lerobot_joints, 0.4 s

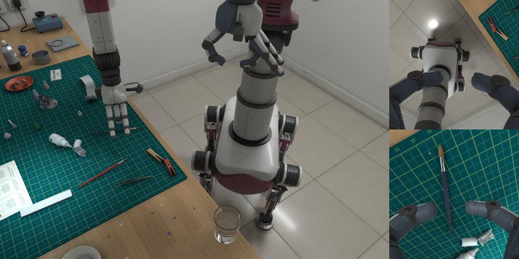R joints 109 31 -21 110 -67 19 7, 339 -465 63, 12 6 -99, 90 41 14, 32, tips 0 -29 129, 23 100 131, 0 20 131, -23 100 131. L joints 121 -1 68 86 124 73 -14, 452 -87 397, 0 0 -100, 0 -100 0, 32, tips 0 29 129, 23 -102 130, 0 -20 130, -23 -102 130. Torso joints 306. Camera 1047 -59 756, -71 -14 -69, -20 98 1
{"right_j1.pos": 109.0, "right_j2.pos": 30.7, "right_j3.pos": -20.5, "right_j4.pos": 109.9, "right_j5.pos": -66.8, "right_j6.pos": 18.6, "right_j7.pos": 7.3, "right_grip.pos": 25, "right_thumb_x.pos": 0.0, "right_thumb_y.pos": -29.1, "right_thumb_z.pos": 128.8, "right_index_x.pos": 23.0, "right_index_y.pos": 100.3, "right_index_z.pos": 131.3, "right_middle_x.pos": 0.0, "right_middle_y.pos": 20.5, "right_middle_z.pos": 130.6, "right_ring_x.pos": -23.0, "right_ring_y.pos": 100.3, "right_ring_z.pos": 131.3, "left_j1.pos": 120.8, "left_j2.pos": -1.1, "left_j3.pos": 68.3, "left_j4.pos": 85.8, "left_j5.pos": 123.7, "left_j6.pos": 73.2, "left_j7.pos": -14.2, "left_grip.pos": 25, "left_thumb_x.pos": 0.0, "left_thumb_y.pos": 29.3, "left_thumb_z.pos": 128.9, "left_index_x.pos": 23.0, "left_index_y.pos": -101.6, "left_index_z.pos": 130.1, "left_middle_x.pos": 0.0, "left_middle_y.pos": -20.4, "left_middle_z.pos": 130.4, "left_ring_x.pos": -23.0, "left_ring_y.pos": -101.6, "left_ring_z.pos": 130.2, "t1.pos": 306.1}

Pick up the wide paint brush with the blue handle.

{"right_j1.pos": 101.4, "right_j2.pos": 30.2, "right_j3.pos": -17.8, "right_j4.pos": 105.0, "right_j5.pos": -63.0, "right_j6.pos": 21.0, "right_j7.pos": 5.7, "right_grip.pos": 11, "right_thumb_x.pos": 0.0, "right_thumb_y.pos": -18.0, "right_thumb_z.pos": 125.8, "right_index_x.pos": 23.0, "right_index_y.pos": 99.3, "right_index_z.pos": 131.3, "right_middle_x.pos": 0.0, "right_middle_y.pos": 8.9, "right_middle_z.pos": 125.6, "right_ring_x.pos": -23.0, "right_ring_y.pos": 99.3, "right_ring_z.pos": 131.3, "left_j1.pos": 120.8, "left_j2.pos": -1.1, "left_j3.pos": 68.3, "left_j4.pos": 85.7, "left_j5.pos": 123.7, "left_j6.pos": 73.2, "left_j7.pos": -14.2, "left_grip.pos": 14, "left_thumb_x.pos": 0.0, "left_thumb_y.pos": 20.4, "left_thumb_z.pos": 126.8, "left_index_x.pos": 23.0, "left_index_y.pos": -100.6, "left_index_z.pos": 130.2, "left_middle_x.pos": 0.0, "left_middle_y.pos": -11.8, "left_middle_z.pos": 126.6, "left_ring_x.pos": -23.0, "left_ring_y.pos": -100.6, "left_ring_z.pos": 130.2, "t1.pos": 306.1}
